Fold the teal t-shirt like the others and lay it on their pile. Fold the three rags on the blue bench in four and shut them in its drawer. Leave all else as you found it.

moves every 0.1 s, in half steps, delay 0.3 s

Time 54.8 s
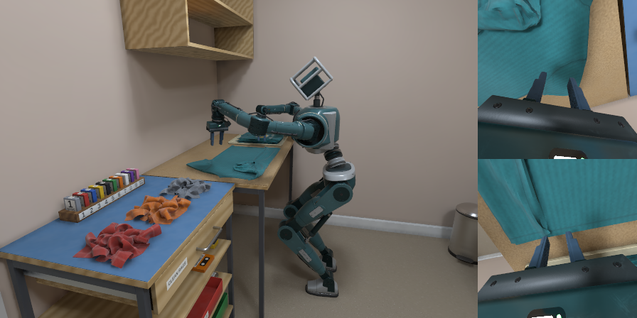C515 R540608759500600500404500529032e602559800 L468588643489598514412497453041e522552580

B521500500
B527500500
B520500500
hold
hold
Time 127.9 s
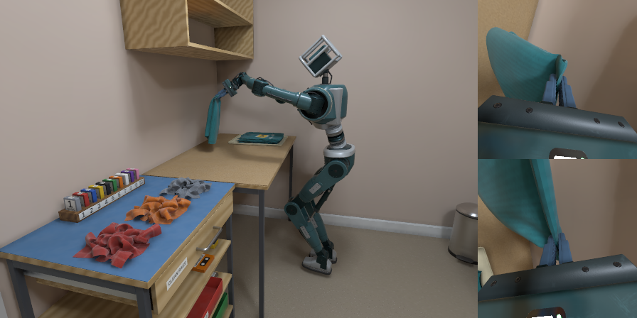C515 R466531795415553502447415501007e579534787 L465530748415553503447415501007e531514671

L499500498 B502466454
B501468458
B502471463
B502476469
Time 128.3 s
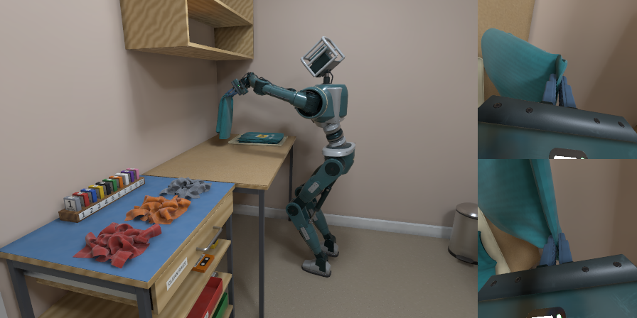C515 R486531828416553513447415508007e598534808 L478530782416553513447415508007e535514700

B501482476
B500488484
B500494492
hold
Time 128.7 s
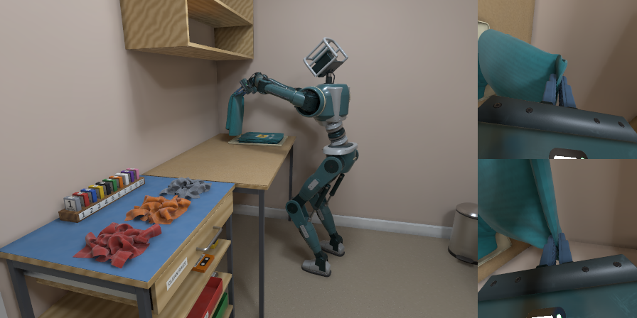C515 R508531858418553522449415514007e616534823 L495530813419553523449415514007e541514723

hold
hold
hold
hold
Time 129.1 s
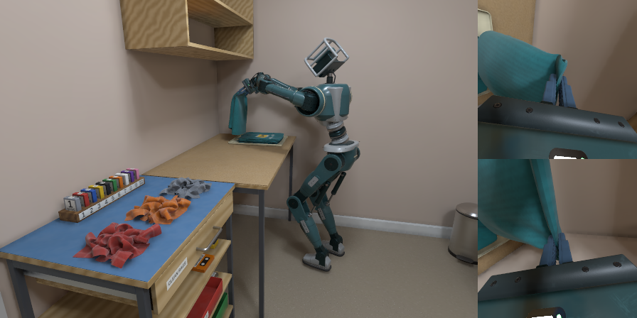C515 R513530862419553524449415515007e621534826 L499530818419553525449415515007e544514729

hold
R500500500 L500500500
hold
hold
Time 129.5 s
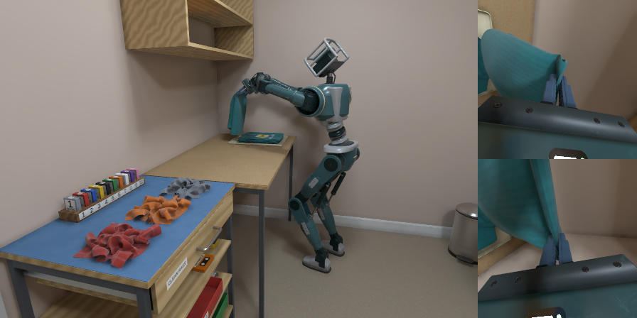C515 R512530862419553524449415515007e621534826 L499530817419553525449415515007e543514729

hold
hold
hold
hold
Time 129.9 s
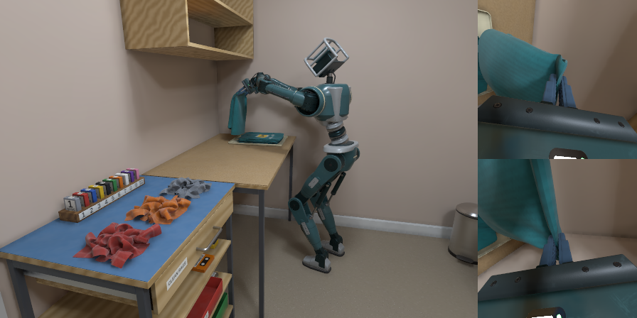C515 R512530862419553524449415515007e621534826 L499530818419553525449415515007e543514729

hold
hold
hold
hold
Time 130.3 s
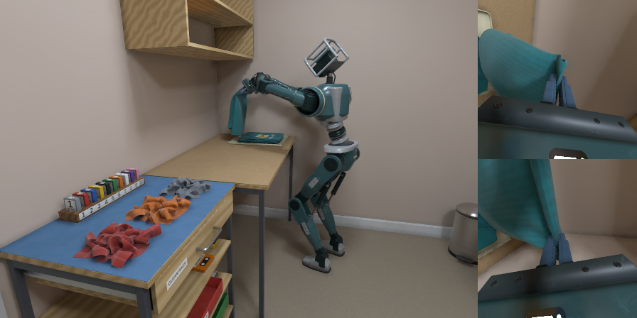C515 R512530862419553524449415515007e621534826 L499530818419553525449415516007e543514729

hold
hold
hold
hold
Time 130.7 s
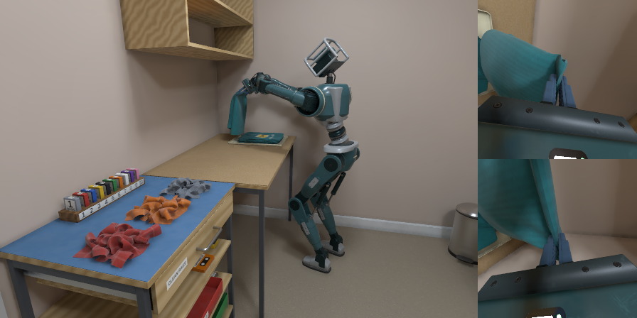C515 R512530862419553524449415515007e621534826 L499530818419553525449415516007e543514729

hold
hold
hold
hold
hold
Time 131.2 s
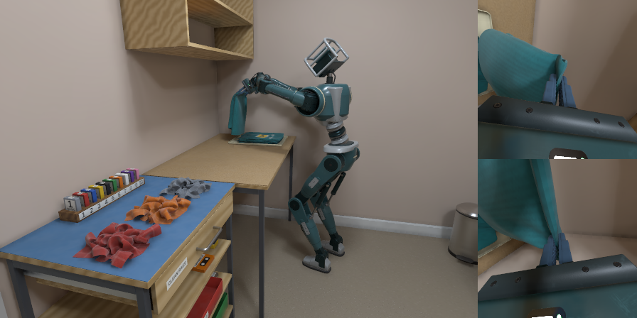C515 R512530862419553524449415515007e621534826 L499530818419553525449415516007e543514729

hold
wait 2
R500500500e489512491
Re486518486
R499502498e484518484
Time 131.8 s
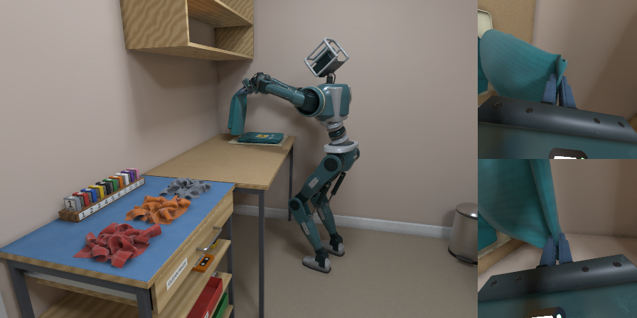C515 R512530862419553524449415515007e621534826 L499530818419553525449415516007e543514729

Re486510483
Re487512485 Le498502501
R500500500500500500500
hold
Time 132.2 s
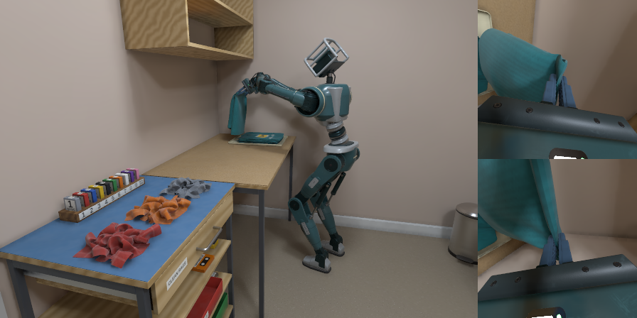C515 R512530862419553524449415515007e619536824 L499530818419553525449415516007e543514729

hold
hold
hold
hold
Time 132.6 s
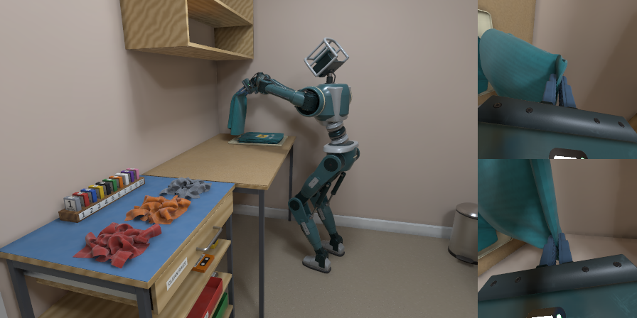C515 R512530862419553524449415515007e617538822 L499530818419554525449416516007e543514729

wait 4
R504508502 L503508500
R510518502 L506516500
R515528503502504499500e517530520 L510528502500502500500
R518532500 L514532501
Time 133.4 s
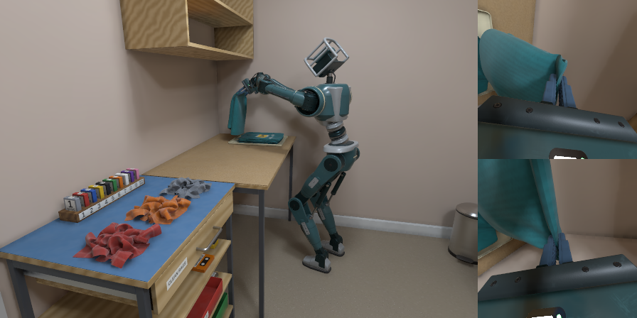C515 R512530862419553524449415515007e617538822 L499530818419553525449415515007e543514729

R524532498500504500500 L522532498
R533530496 L529530497500502500500
R542526494 L539526493
R545522491499500498500 L544522490499500498500e496498493
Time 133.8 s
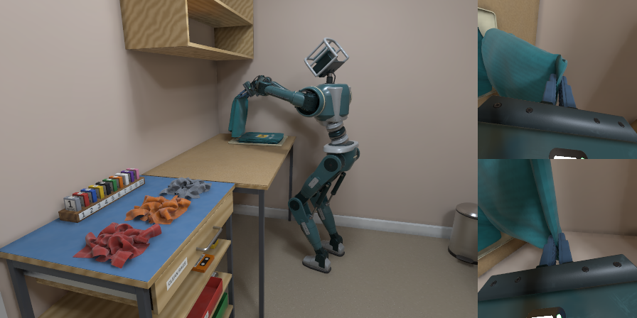C515 R516536862420553526449415516007e621544825 L501536818420553526449415516007e542517729

R544522490499500496500 L547522487
R541524489 L541524487499500498500
R539528488499500498500 L538528486
R539530488499500498500 L535530486497498497500
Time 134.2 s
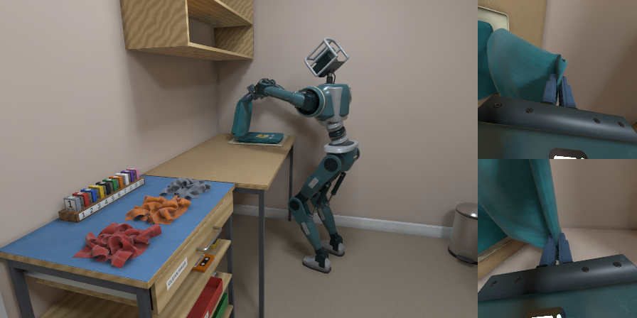C515 R524542861420554527449416516007e627554829 L509542817420554527449416517007e541518727

R538532489497500497500 L537532488499498496500
R535534489 L537532488
R531532490e527534501 L532532489499500498500
R529530491500500497500e522532498 L528530490499500498500
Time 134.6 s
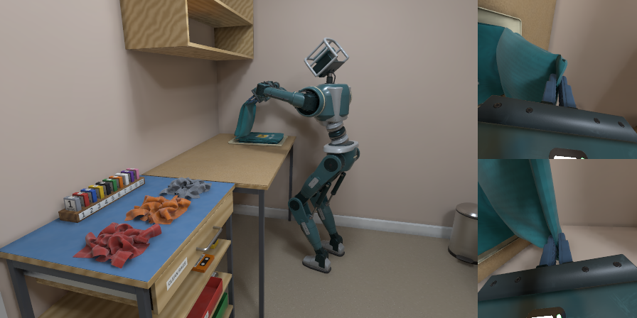C515 R531547858421555526447417517007e634562832 L517547814421555526448417517007e540520726

R522524495 L520524493
R515518496 L513516494499500498500
R509508498 L507508496
hold
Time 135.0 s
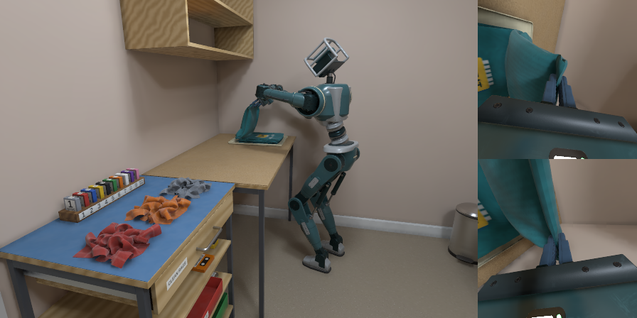C515 R539554856422557526446418517007e640569832 L524554812422557526446418517007e539522727

hold
hold
hold
hold
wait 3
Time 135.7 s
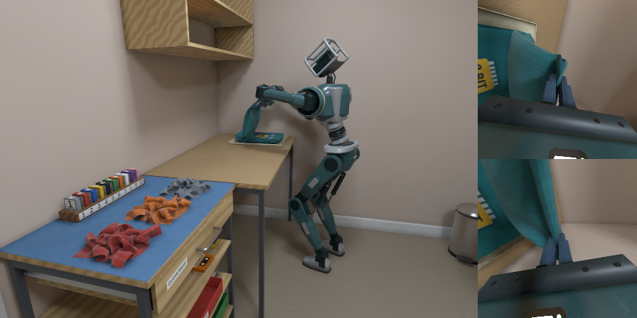C515 R540556855422557526446418517007e642571833 L526556811422557526446418518007e539524727

hold
Re486512483
R500500500e474522469
Re470524465
hold
R500500500500502500500e490506488
hold
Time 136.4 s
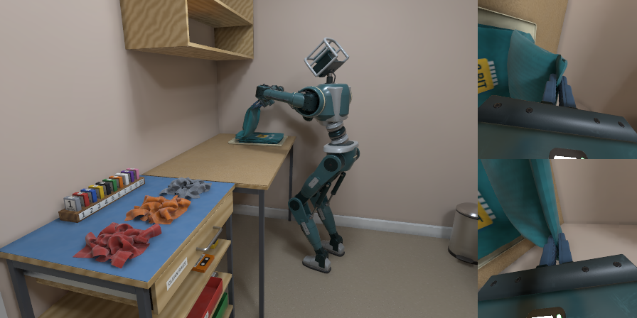C515 R540556855422557526446418517007e639573829 L525556811422557526446418518007e539523727

hold
hold
hold
hold
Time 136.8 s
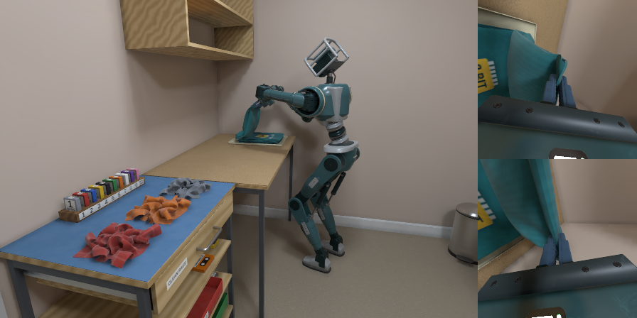C515 R540556855422557526446418518007e637575826 L525556811422557526446418518007e539523727

hold
R506506500 L506506498
R513514497499500498500e519506510 L512514495
R522522495e533508517 L520522493499500498500
R528528493500500497500 L526528491
R531534490500500497500 L532534489500500497500
R532538489497500497500 L534538487500500497500
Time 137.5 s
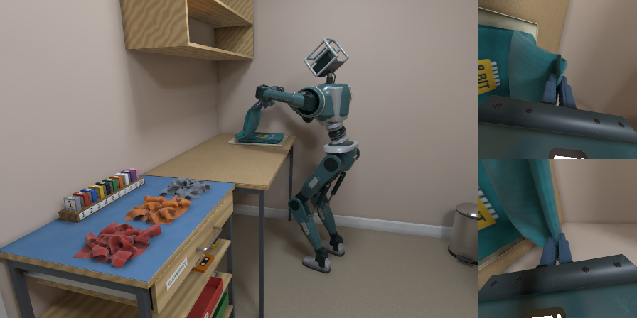C515 R541557855422558526445418518007e638576827 L527557811422557526446418518007e539524727

R536538490 L534538487499500496500
R538538489499500496500 L535538489
R535538489 L535538489497498497500
R534540487499500496500 L537538488e506512510
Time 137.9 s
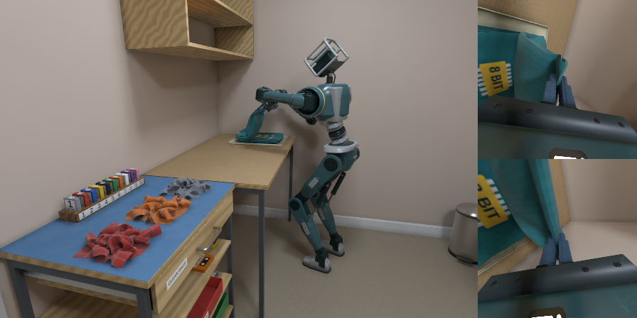C515 R548565853424559525444420519007e646581828 L534565808423559526444419518007e539527728

R535540489 L537538488499500496500
R535538489497500497500 L534540487
R535538489e537526488 L534540487497500497500
R535540489499500496500e537526485 L535538489497500497500
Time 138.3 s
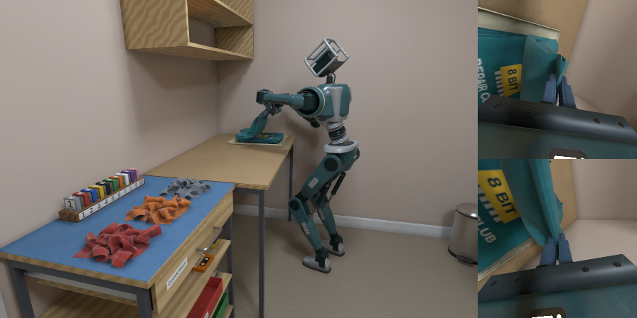C515 R556573850425561525442421519007e654586827 L541573806424561525442420519007e540531730

R536540490 L535538489499500496500
R535540489499500496500 L534540487499500496500
R535540489499500496500 L534540487499500496500
R534538490499500496500 L532540489499500496500
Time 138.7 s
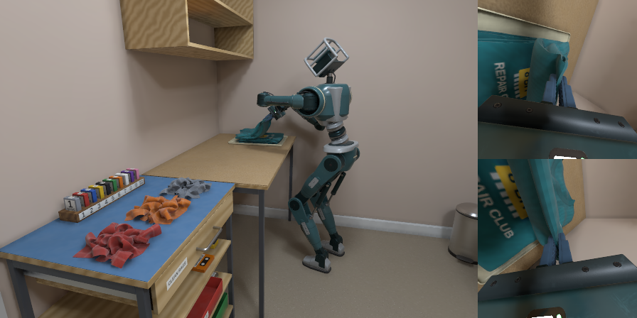C515 R563581848426563524440422520007e662592825 L549581804426563525440422520007e541535732

R534540490498500494500 L535540489499500496500
R535540489 L534540487497500497500
R535540489499502496500e538516484 L534540487496500495500
R535540489498502494500e537514482 L535540489498500494500e513518513
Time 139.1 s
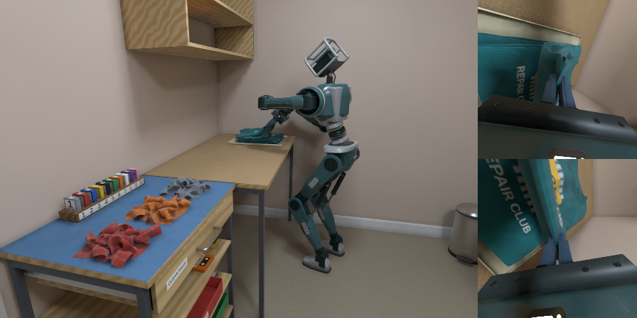C515 R570589846428565524438424520007e671595823 L555589802428565524438424520007e543541734

R535538489498500494500e538510484 L535538489498498494500e514506514
R536538490499500496500e541506487 L535538489499500496500e514500517
R534536490499500496500e538506486 L532536489499500496500e513506513
R529532491498500494500 L528530490499500496500
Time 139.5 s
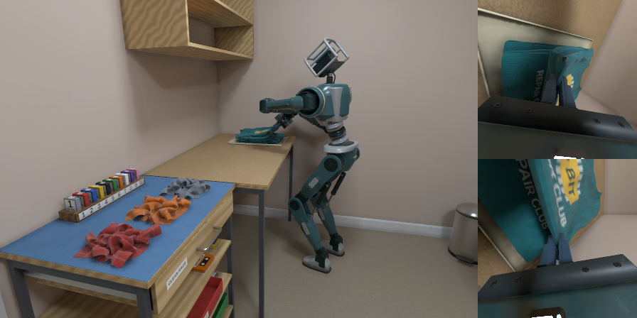C515 R578598843430568523436427521007e680598819 L563598799430568523436426521007e546546736

R522524492 L522524492498500494500
R516518494 L516518494
R510510499500500497500 L509510495
hold
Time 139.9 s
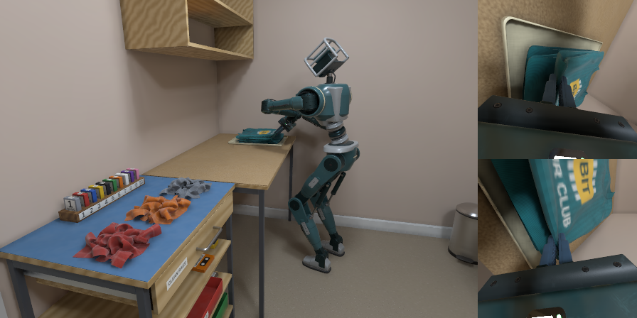C515 R584605841432570522434429522007e688599816 L569605797432569523434428521007e549547739

hold
R500500500
hold
R502500499 L500500500
R504504499 L503502500
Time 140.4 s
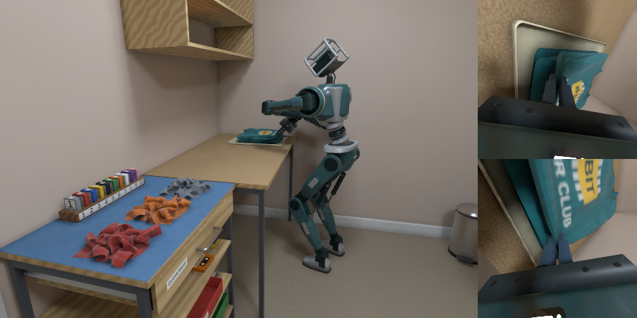C515 R586607840433571522433429522007e690599816 L571607796433570523433429522007e549549739

R507508499 L506506498
R509508498 L507508496
R509508498500502500500 L509508498
R509510498 L509508498
R510512497 L507508496
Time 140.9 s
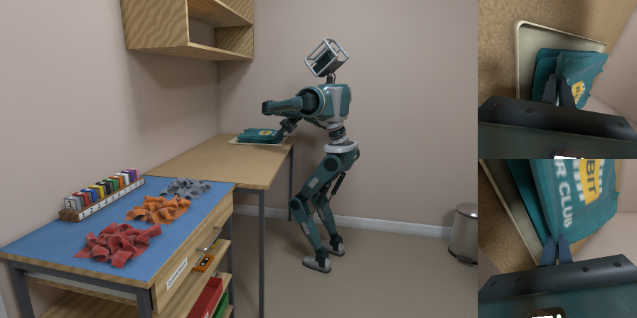C515 R587608840433571522433429522007e691600815 L572608796433571523433429522007e550550739

R500500500500500500500 L500500500
hold
hold
hold
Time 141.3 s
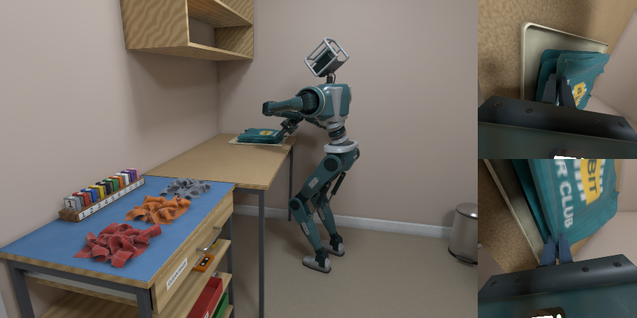C515 R588609839432570523434428522007e693600814 L574609795433570523433429522007e551551740

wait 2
R500502500499500496500
R501502502 L499500498
R501502502499500498511 L499500498497500500510
R503502500499500498500 L502498499
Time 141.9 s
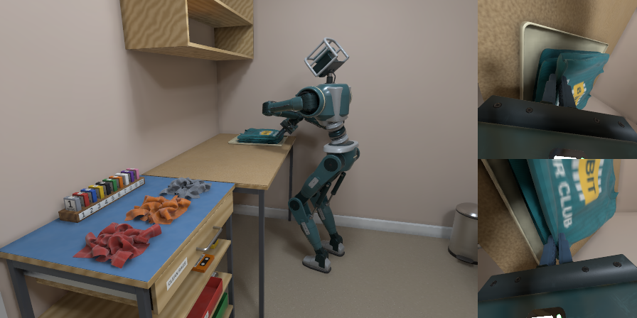C515 R587608840432570523434428522007e693600814 L573609796433570523433429522007e551551740

R504496499499500498514 L504492499499498498511e504482507
R515484496 L515482496e506466513
R528470492499500498503 L526470491500500500503e510454518
R540458485 L540456485e521446525
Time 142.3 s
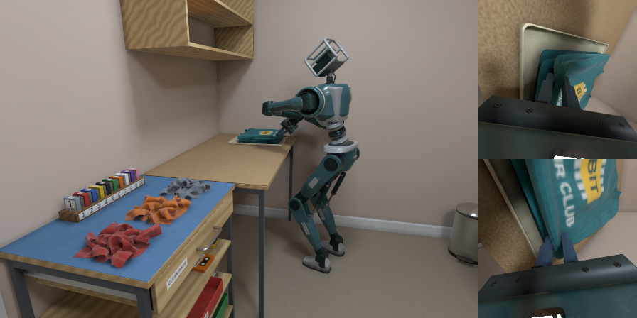C515 R588609840433571522433430523018e693599815 L573609795433571522433429523017e551551740

R543448480 L543448480e521432525
R531458481e516492507 L532454479497502497500e514432514
R515474487500500500503e505496506 L513466481496502495503e502440499
R502482493 L497472481496502493500e488442486
